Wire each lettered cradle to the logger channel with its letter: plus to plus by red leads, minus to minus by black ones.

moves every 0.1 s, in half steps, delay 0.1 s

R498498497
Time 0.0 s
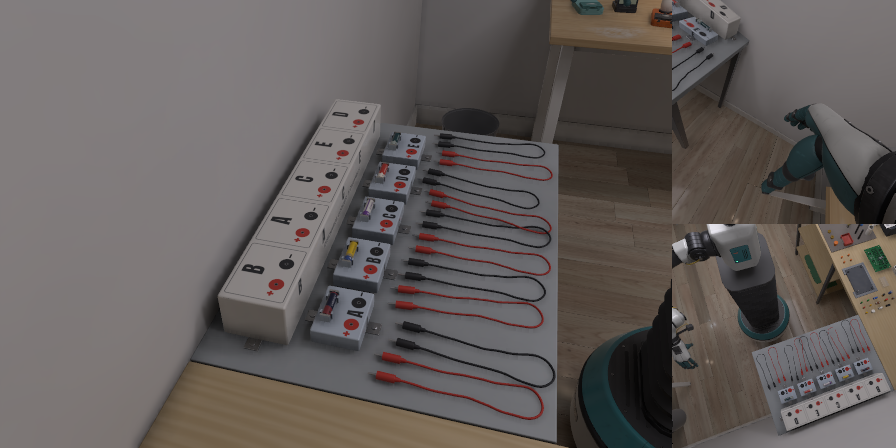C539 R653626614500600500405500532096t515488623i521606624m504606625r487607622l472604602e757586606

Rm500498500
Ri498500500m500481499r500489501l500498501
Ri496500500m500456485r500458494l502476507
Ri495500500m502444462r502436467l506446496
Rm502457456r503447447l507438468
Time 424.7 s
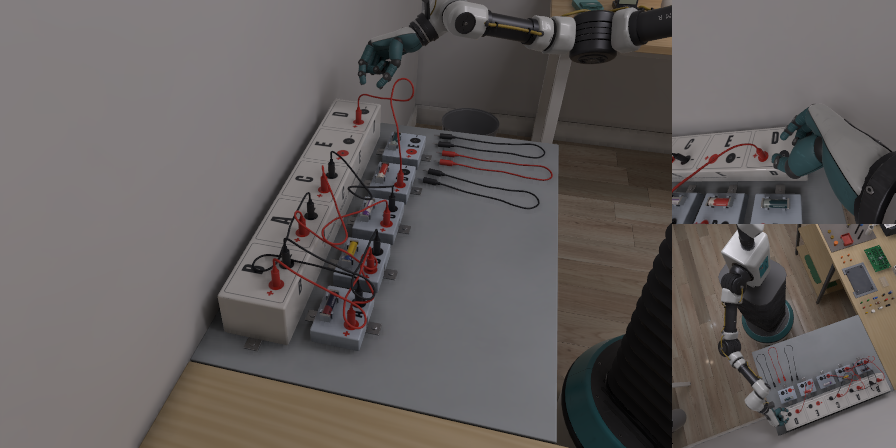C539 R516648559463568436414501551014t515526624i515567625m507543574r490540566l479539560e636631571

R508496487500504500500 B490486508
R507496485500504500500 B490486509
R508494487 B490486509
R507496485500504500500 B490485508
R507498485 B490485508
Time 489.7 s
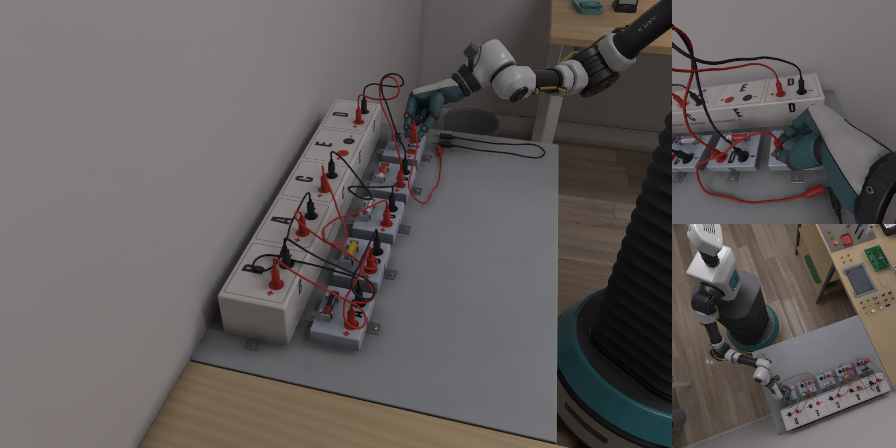C539 R539670539464571439415501552001t515536625i516559627m507545564r490543556l478542551e648659589

hold
R503504500500498503500
R503510500499498506500
R503512500
R503506498
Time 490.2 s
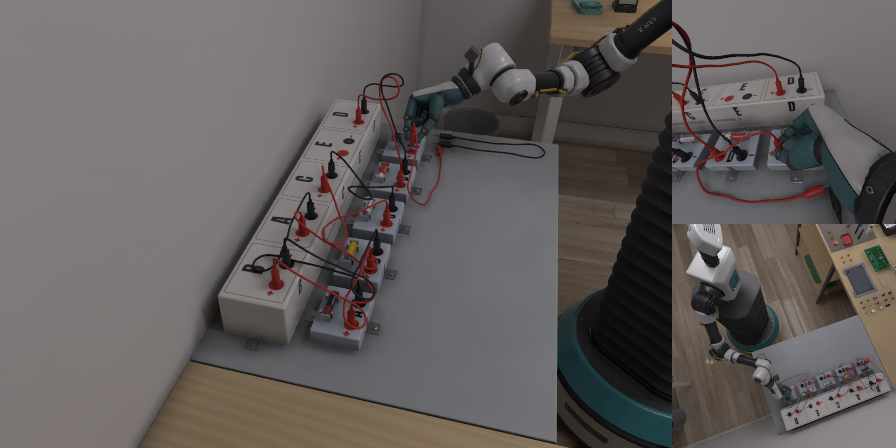C539 R539672539463570438414500551001t515536625i516559627m507545564r490543556l478542551e650660589

R503504498
R502502499
R503500500
hold
hold
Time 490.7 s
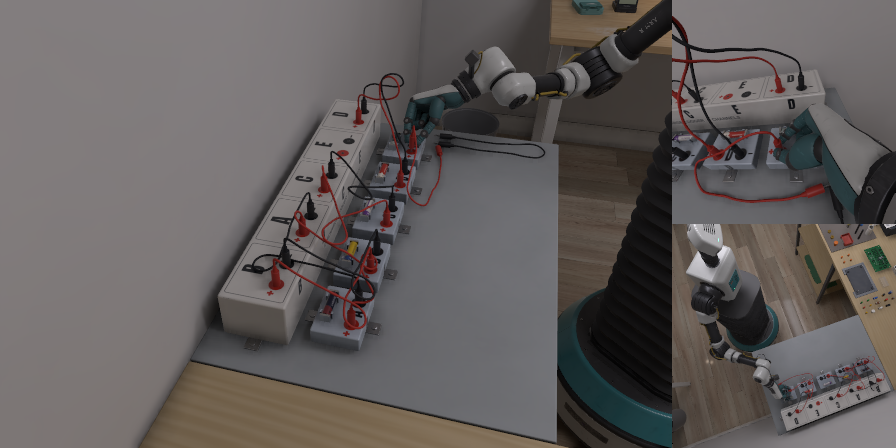C539 R539673539463569438414500551001t516536625i516559627m507545564r490543556l478542551e650660589

R502498499
hold
hold
R500500500502484499500t501512496i501488496l500500501
R498502501502470499500t501513496i501487496
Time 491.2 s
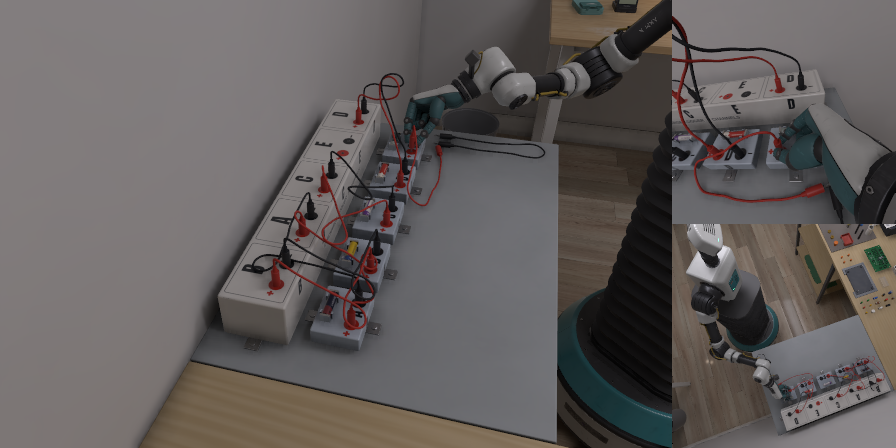C539 R539673539468570436411499545000t516536625i516559626m507545564r490543556l478542551e650659590

R495504504503462500500t501515495i502485495m500500499
R497504502502460499500t502517494i503483494l501500500
R497502502502460499500t502519493i504480492
R497502500500466500500t501521492i504478491
R502502499500492500500t501524490i503476489
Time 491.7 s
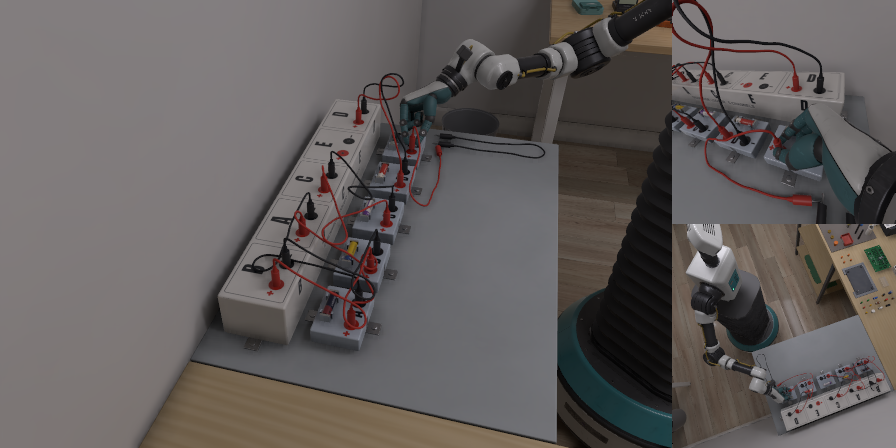C539 R538674540488570430401499517000t517537625i518558626m507545563r490543556l478542551e644650599

R506502498500520500500t501526489i502474488
R508500494500536500500
R508502494500540500500l500500499
R506504495500540500500t503526489
R506504495500538500500
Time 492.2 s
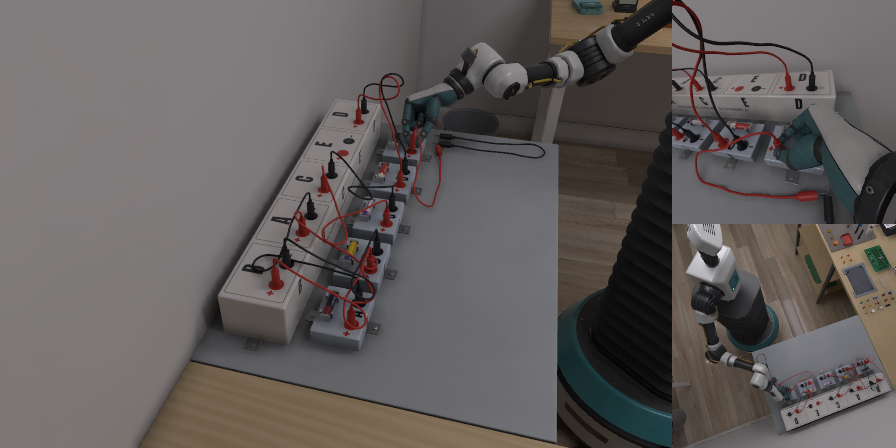C539 R539674540468570436410499544000t516537625i517558626m507545563r490543556l478542551e649657593

R505502496500526500500
hold
hold
hold
R500502500500486497500t503528488i504473488
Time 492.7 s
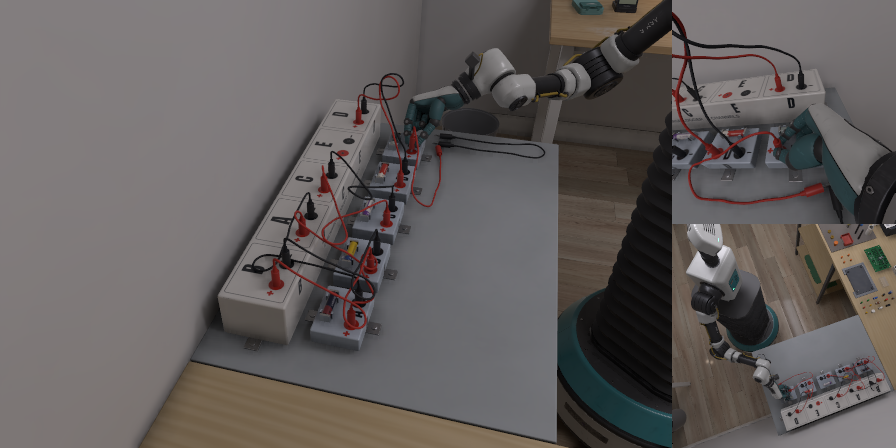C539 R539674539463570438414499550000t516537625i517558626m507545563r490543556l478542551e650660589

R497502502500470497500t503529487i505473487
R495504504500462497500
R497504502500460497500i505472487
R496504501502460499500
R497500500500466500500
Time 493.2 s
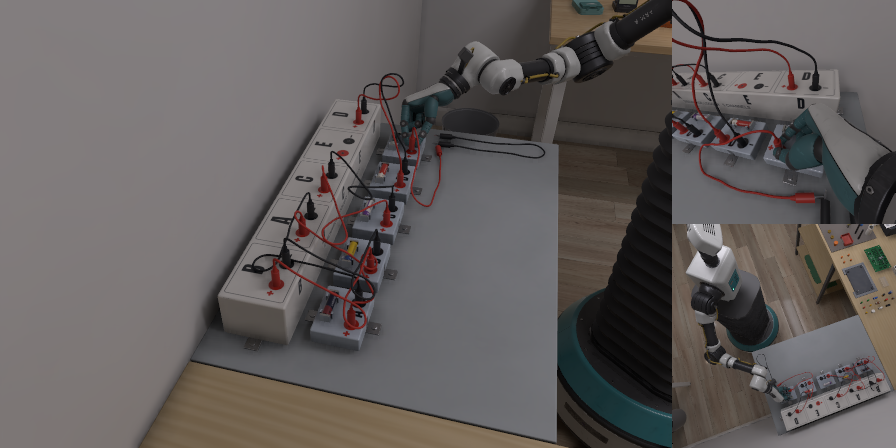C539 R538675540484570431402500522000t516537625i516558626m507545563r490543556l478542551e645652598

R502500499500492500500
R506500498502520499500
R509500496502536499500
R509500496500540500500
R509502496500540500500
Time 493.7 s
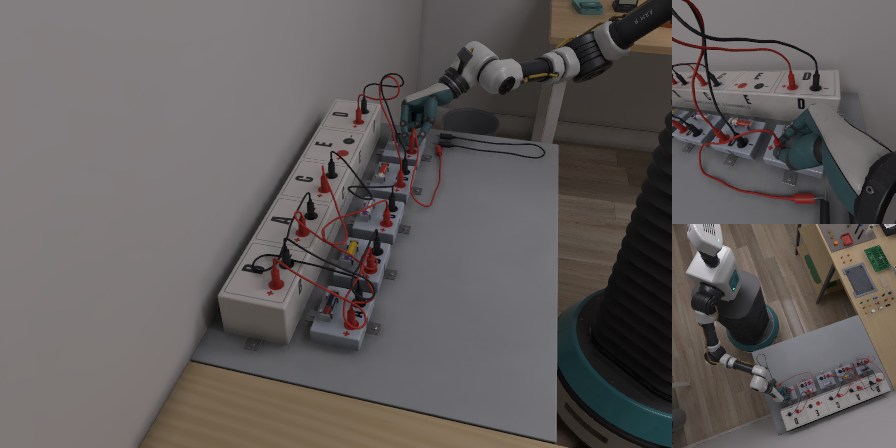C539 R538675540473571435408500538000t516537625i516558626m507545563r490543556l478542551e647655595

R509502496500538500500
R506500495500524500500
R503500498500510500500t502528488
hold
hold
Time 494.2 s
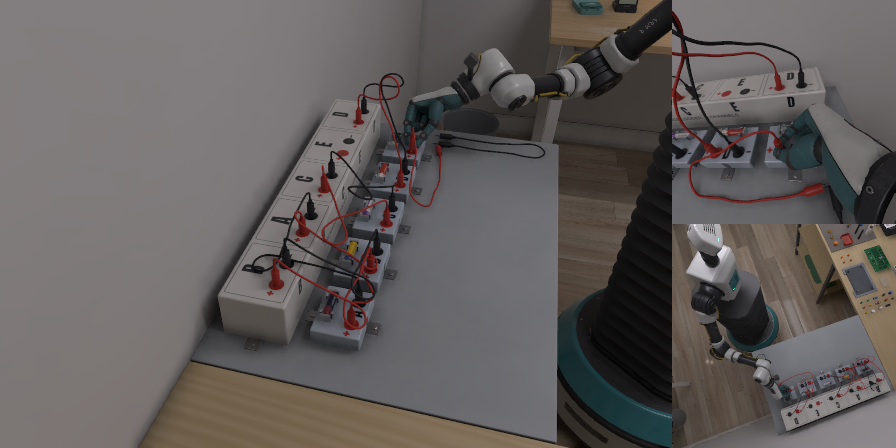C539 R539675540464570439414500551000t516537625i516558626m507545563r490543556l478542551e650660589

hold
Rt501515495i503485495
R502500499t500499500i500499500
Rt500498500i500502500
R502498499t500496500i499504500
R502494499t499492500i499508499m500500502r500499502l500499501
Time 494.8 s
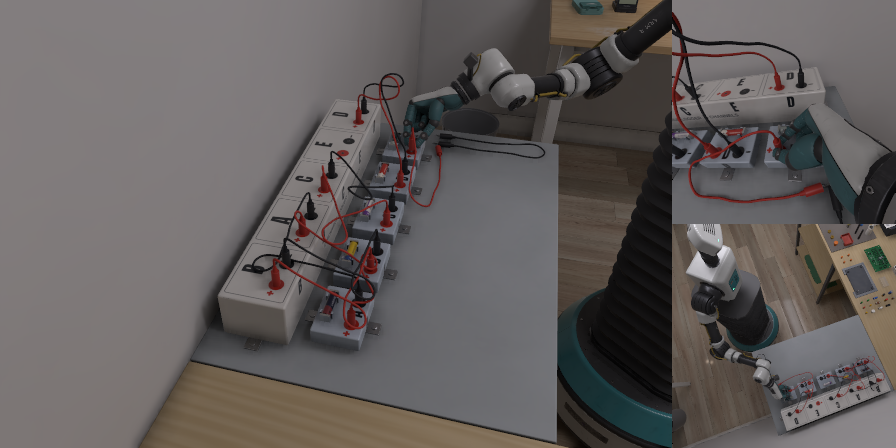C539 R539675540464571439414500551003t517534625i516560626m507545563r490543556l478542551e650660588

R500486497t499491499m500497504r500500504l501498505
R499472496t499495499i499504499m500499507r500498506l500499504
R501464494m500500504r500499503l501498504
R501470494i500499500m500500503r500497504l500499504
Rm499501504r500498503l501499504
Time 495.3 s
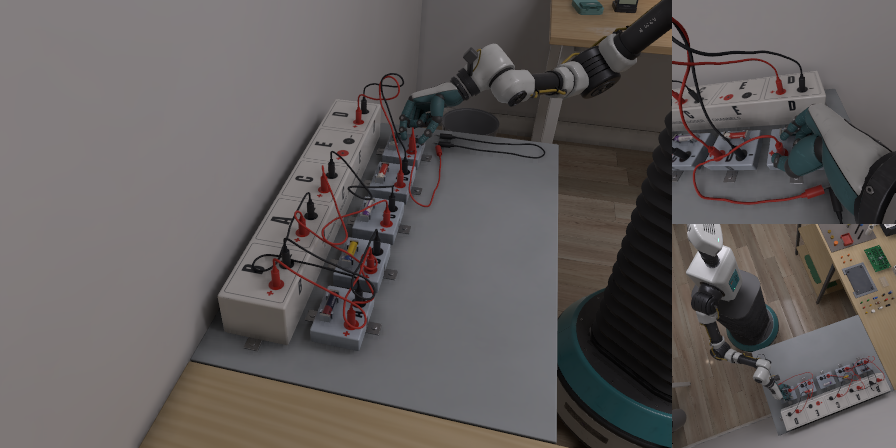C539 R538670539464570439414500551013t515527624i515567625m507543568r490541561l478539555e648659588

Rr500499503
Rm500501504r500500502
Rl500500501
Rt499503501i500494500m500500502r500501501
R503498500
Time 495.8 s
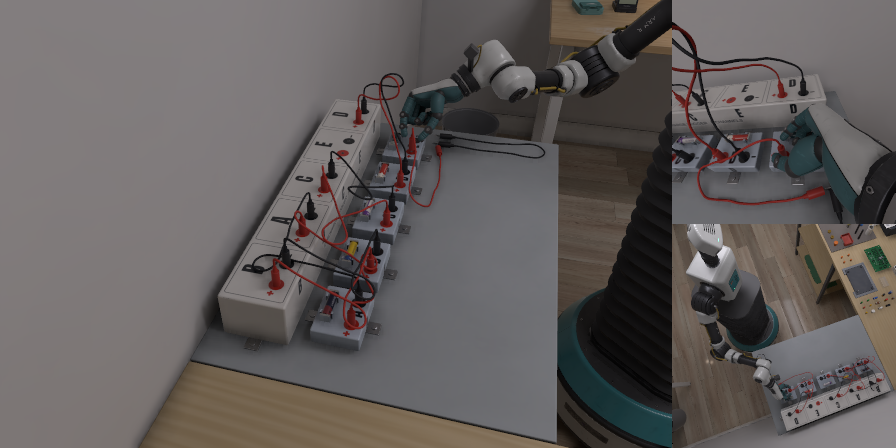C539 R538670539464570439414500551010t515528624i515564626m506544574r490540565l479539559e648659588

Rt500504500i501494500
Rt500506500i501493500
Rt500506500i501494500
Ri500494500
Rt500505499i501494499
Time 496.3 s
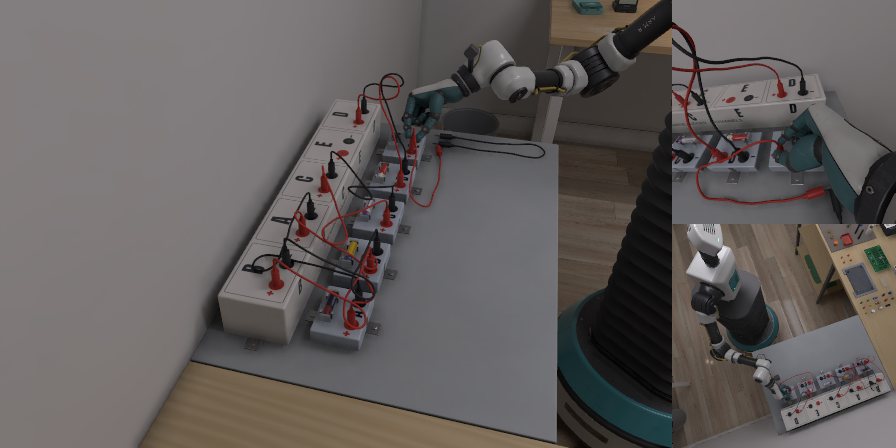C539 R538670539464570439414500551000t515535625i516556626m506544574r490541566l479539559e648659589

Rt501505498i501494498
R502500499t501508497i502492497m500500498r500500499l500500499
R502504499t500509497i501491497m500500497r500500497l501500498
R503508500500496500500t500510498i501490497l501500497
R503516500500490500500t500510497i501489496m500500497r500500497
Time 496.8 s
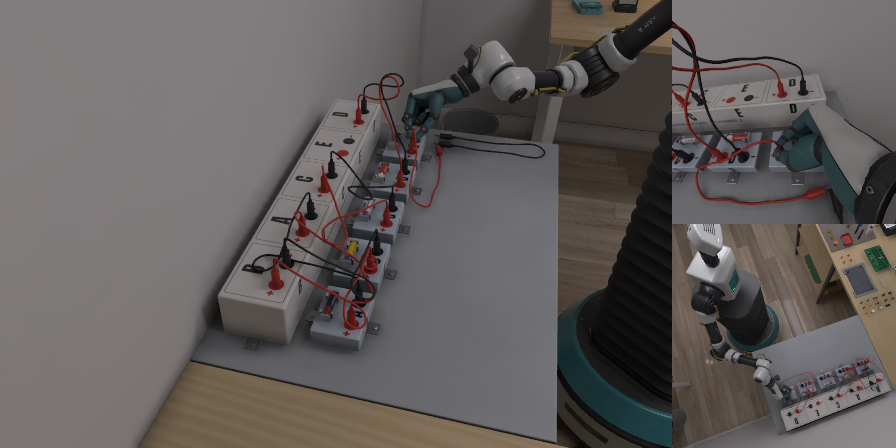C539 R538670539464570438413499549000t516536624i516553626m506544571r490540563l479539557e648659589

R502522503500482497500t500508498i501492497m500500497r500500497l500501498
R500526503500476497500r500501498
R501530502502490496500m500500499
R506530501502518496500m500500501r500500501
R508526497501528494500
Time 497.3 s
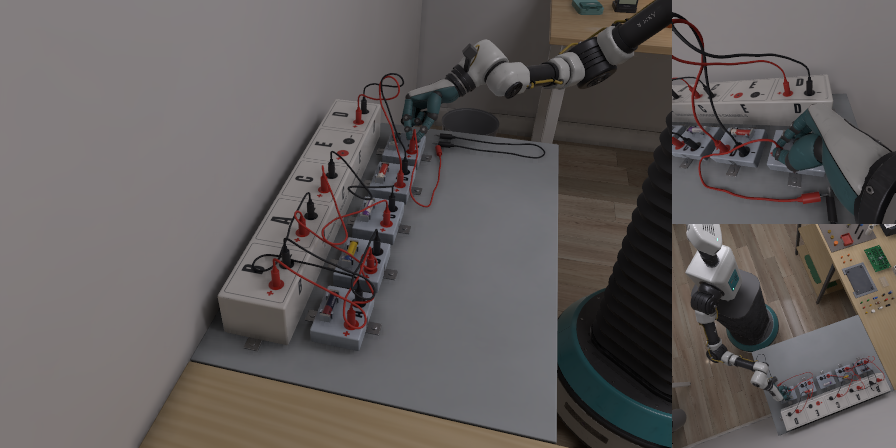C539 R538672540468570436410499544000t517536625i516553625m506544569r490541561l479540556e648658592

R506518495500518497500l500500501
hold
hold
R502508499501502494500
R503498500t499503499i501497499m500500501r500500501l500500501
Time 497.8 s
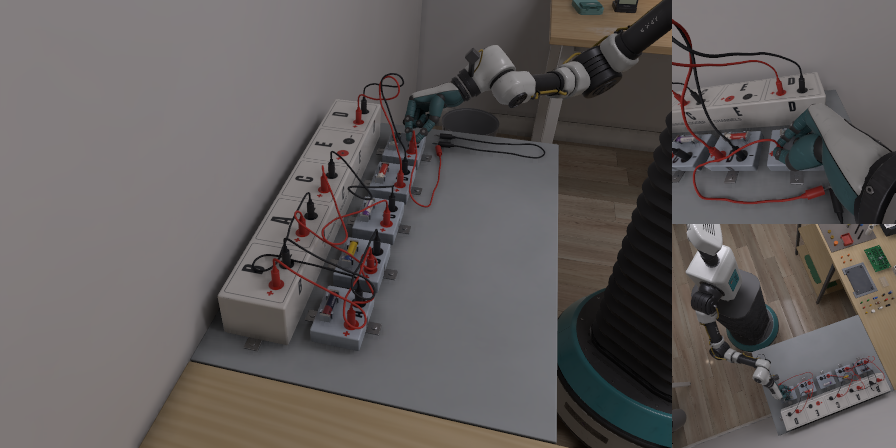C539 R538672539463569438414499551000t516537624i516554626m506544570r490541562l478540556e649660589

R507494507t499496500i500506500m500500502r500500502l500500502
R513492518t499491500i499512500m500500502
R521484532t499490500i498513500m500500504r500500502
R526474540t499493500i498509500m500500502r500500502l500500501
R530458545t500497500i499503500m500500502
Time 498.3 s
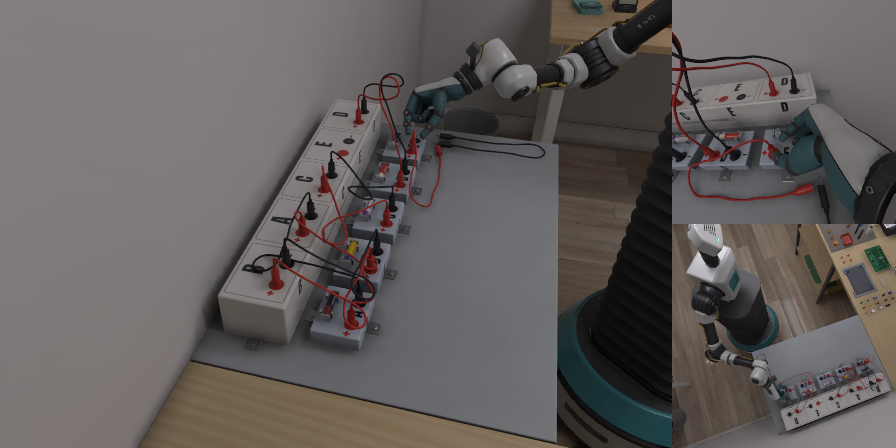C539 R542668547464570439414501552013t515527624i515567626m506544574r490541565l478540559e651654600

R529450541
R520464525l501499501
hold
R500496497
hold
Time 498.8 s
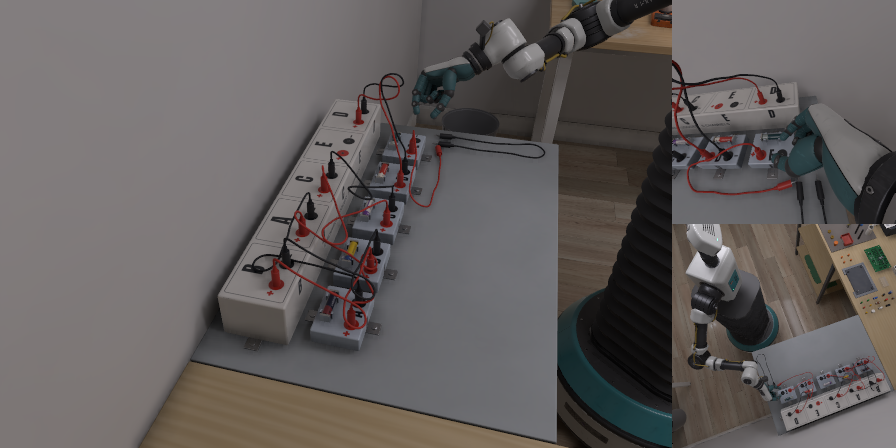C539 R546663551464570439414501552013t515527624i515566626m506544574r490541566l479539560e650642614

hold
hold
R505496496512500503500
R507496493527500507500
R511498487543500508500
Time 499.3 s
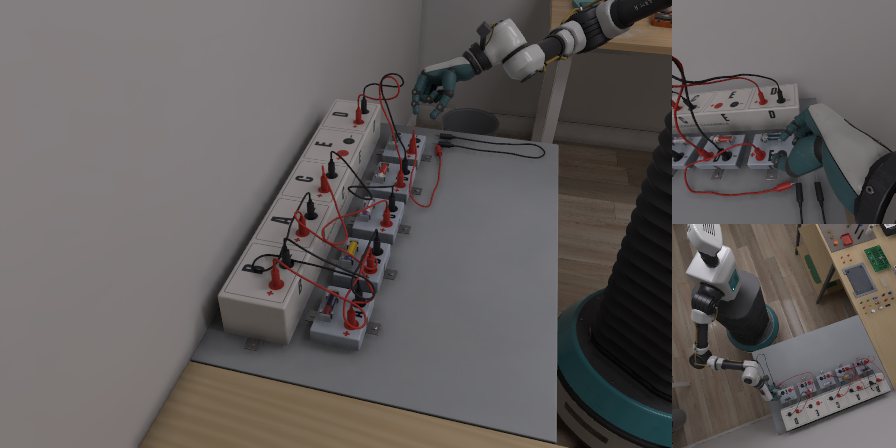C539 R546663551461576448414491551013t515527624i515566626m506544574r490541566l479539560e651646610

R513498483553500509500
R514498482560500504500
R513500481563500499500
R512502482564500493500
R512502482562498487500
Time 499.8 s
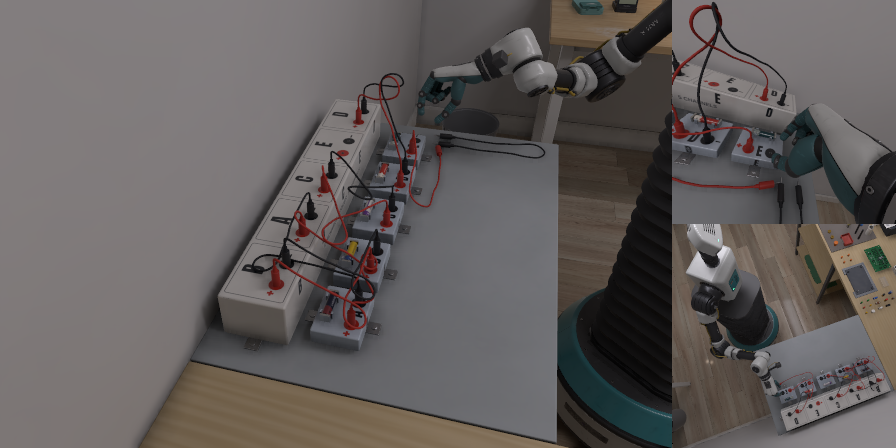C539 R549664549462592494414468539013t515527624i515566626m506544574r490541566l479539560e651664580

R510502483559496482500
R508502484558494478500
R509504486557492474500
R509508486555490470500
R509512486552490470500
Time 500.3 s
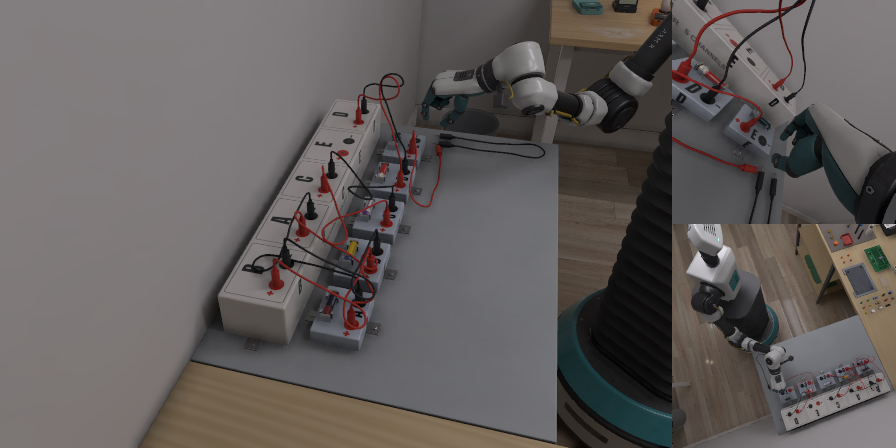C539 R551666547480591535406472519013t515527624i515566626m506544574r490541566l479539560e648665555

R509518486551488468500
R509526486549486465500
R509532489546486465500
R509538491535488473500
R506538495520492483500
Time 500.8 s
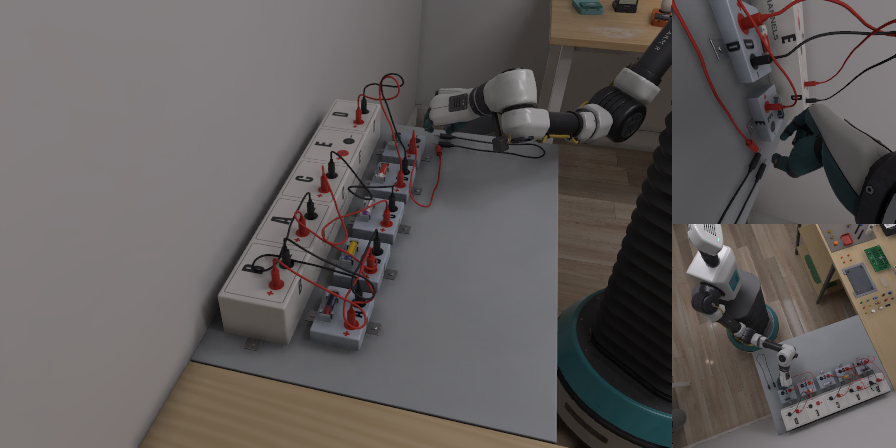C539 R554674545499572570400498500013t515527624i515566626m506544574r490541566l479539560e647662543

R504528499
R503516500502500499500
R503506498
R503500498
hold
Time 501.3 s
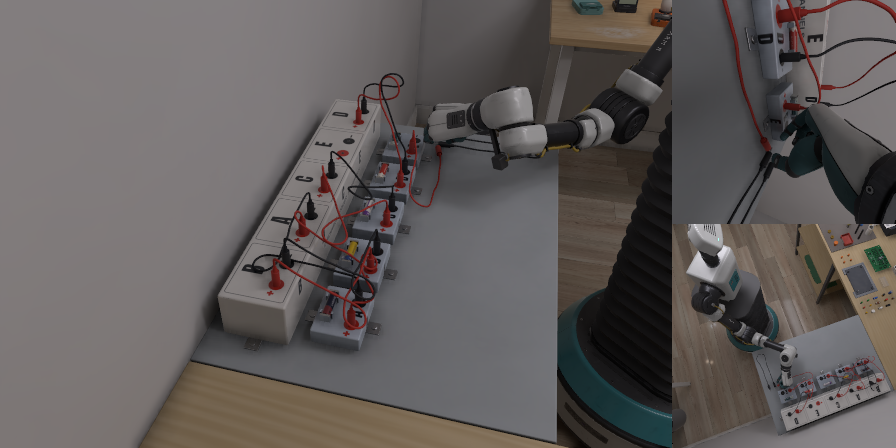C539 R554678545500570571400500500013t515527624i515566626m506544574r490541566l479539560e648663542

hold
R503508500
R503520500500502500500
R503524500500504500500
R503518498
R503516498
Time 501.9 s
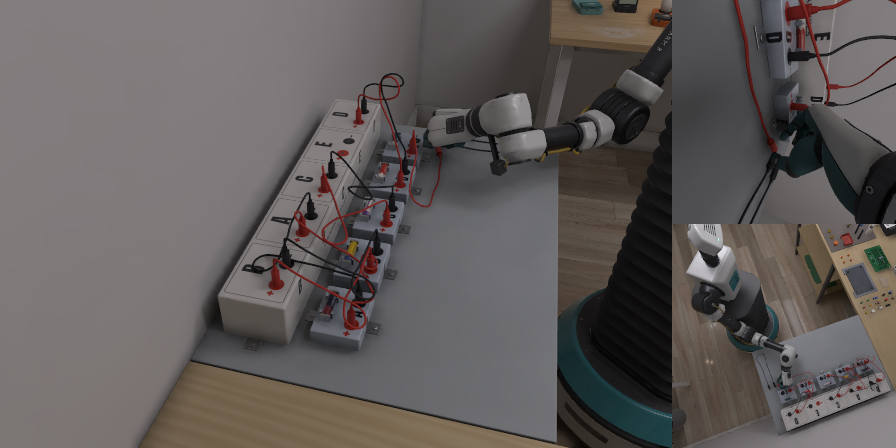C539 R554683545501571571400500502013t515527624i515566626m506544574r490541566l479539560e648663542

R503514500
R503508500
hold
hold
R503502500t501505500i501494500
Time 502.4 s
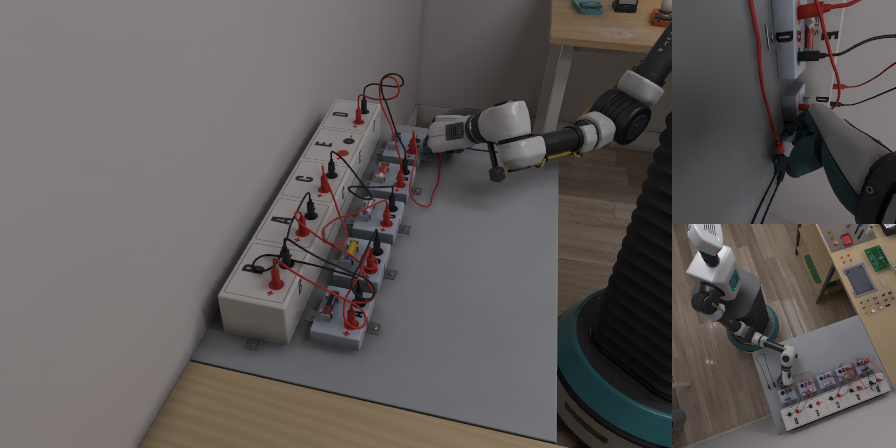C539 R554685544501570571400500502013t514527624i515566626m506544574r490541566l479539560e649663543

hold
Rt501505500i501494500
R503504500t501505500i501492499
Ri501491499
Rt500504500i501491499
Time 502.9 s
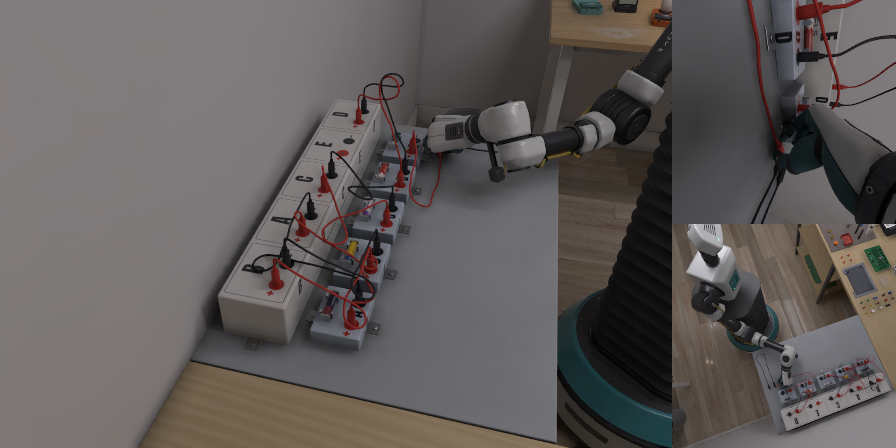C539 R554684544500570571400499502005t514533624i515563626m506544574r490541566l479539560e649663543

Rt500505500i501491499
Rt500505500i501490499
Rt500501500
Rt501506498i502489496m500500499l500500499
Rt502513495i503483493m500500497r500500497l500500497
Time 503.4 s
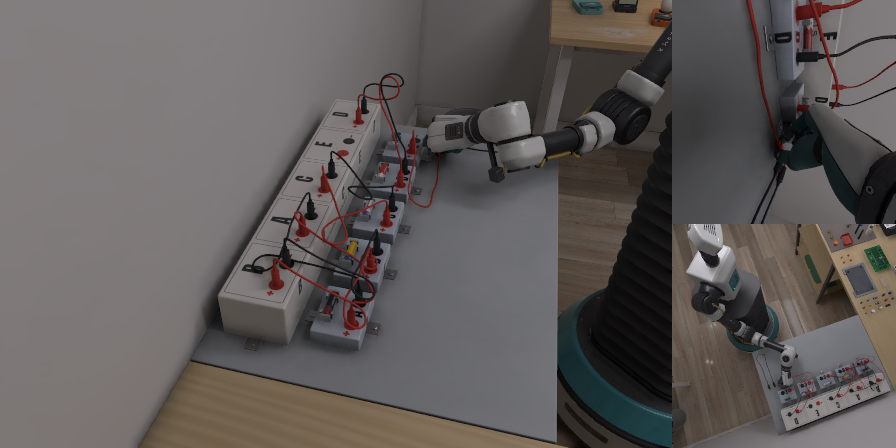C539 R554684544500570571400499502001t514535625i515559627m506544574r490541566l479539560e649663543

Rt503518493i504479491
Rm500500497l501500497
Ri504478492m500500497r499500497l501501497
Rm500500497
Rm500500497r500500497l500500498
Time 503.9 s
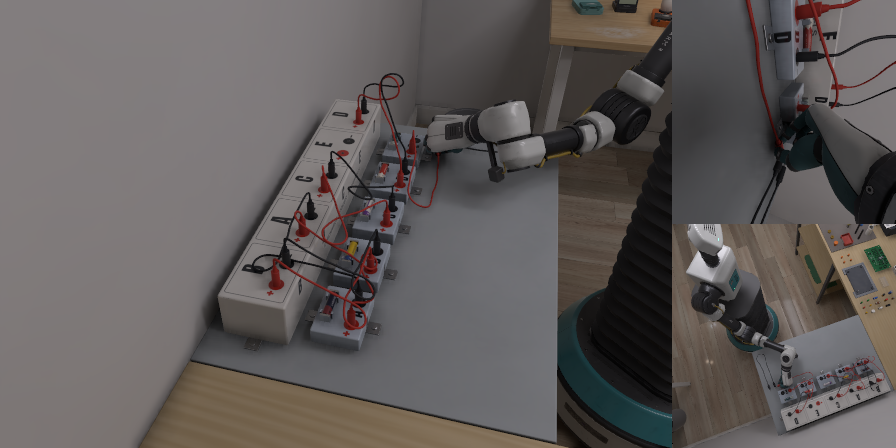C539 R554684545500570571400499502000t515538624i517559627m506544569r490540561l479540555e648663543

Rm500500497r500501497l500500498
R506498498498500497500
R508480497m500500497r500501497l500501498
R507458493496500498500
R504438485493500500500t503514496i501482493m500500497r500501498
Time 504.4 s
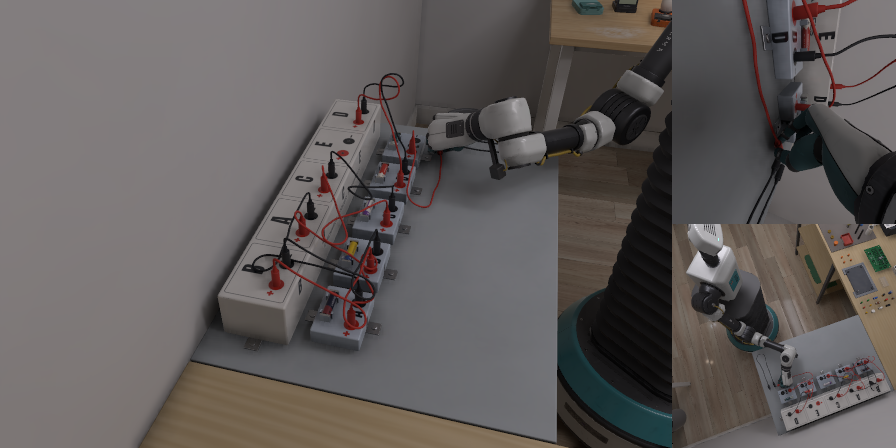C539 R555679544501572570400500502000t515537624i518558627m506544565r490541557l479540552e648663542

R502436469488498501500t502509497i499487495l500501499
R499440451486496501500t502508498i499489496m500501498r499501499
R495442435483496500500
R487444421480496500500t503510497i502491497m500501500
R479446412476498500500
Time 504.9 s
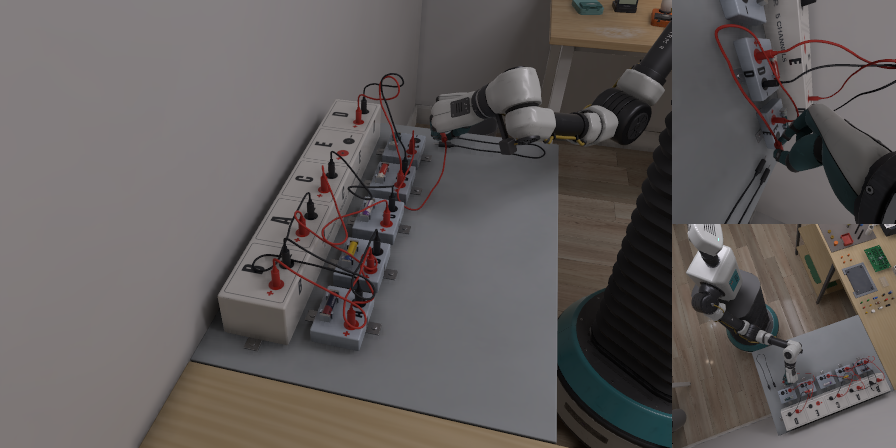C539 R552665528499581558400500499001t515535625i516557626m506545563r490542556l478541551e643657532

R469446406473500500500
R464448405468502501500
R462448406466502500500
R452448416463504500500t501512496i501488496
R434446429461506501500t501513496i501486496r500501500
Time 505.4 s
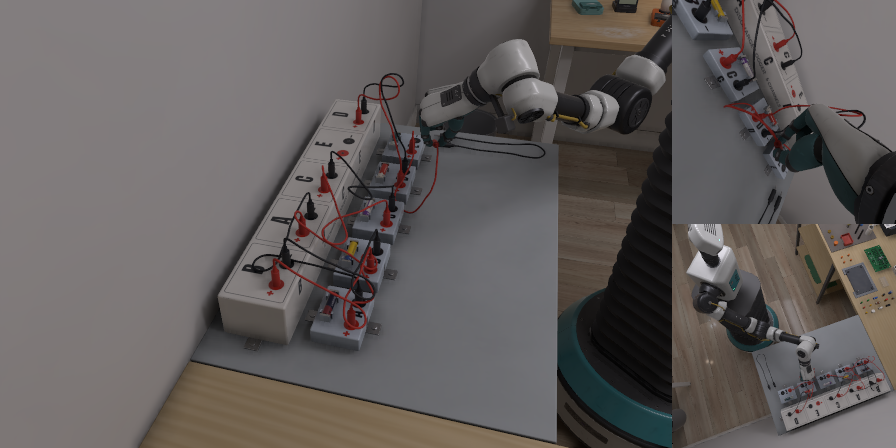C539 R543654505500594535400500501001t516535624i516558626m506545563r490542556l478541551e633640519

R417448456460510502500t501515495i502485495
R406452486455510503500t502516495i503483494
R400456515452510505500t502518494i503481493
R399460534446510507500t502519493i503481492r500500499
R408470544441510508500
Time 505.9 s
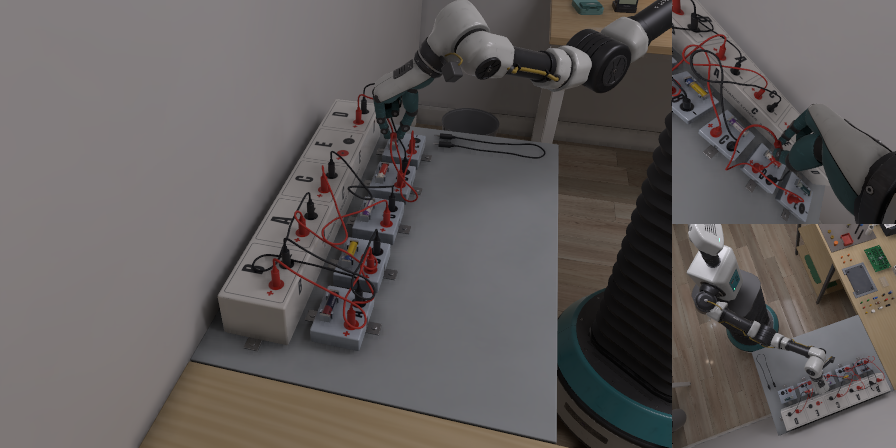C539 R516643502500600490401500510001t516536624i516557626m506545563r490543556l478541551e616618525

R419484548438510510500t502518493m500500499
R436498551437512511500
R451508552437514511500
R467522551441516513500
R483538549447516516500
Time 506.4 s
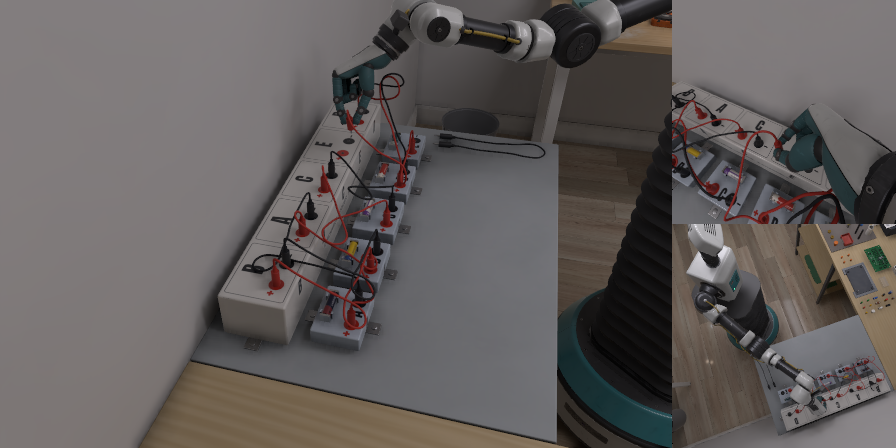C539 R501645512487580441402500522001t516536624i516557626m506545562r490543556l478541551e611620543

R499548540460514516500
R506544525478510514500
R507532513490504510500t501513496i502487495
R505520504t501508498i502491497
R503508500t501509497m500500501
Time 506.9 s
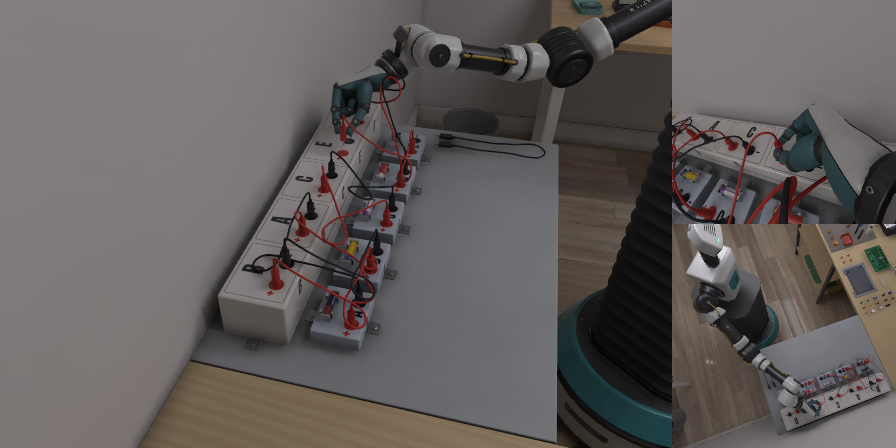C539 R501653516477569431404495527001t515535624i516557626m506545562r490543556l478541551e616634553

Rt501510497
R504498499r500500501
hold
hold
hold
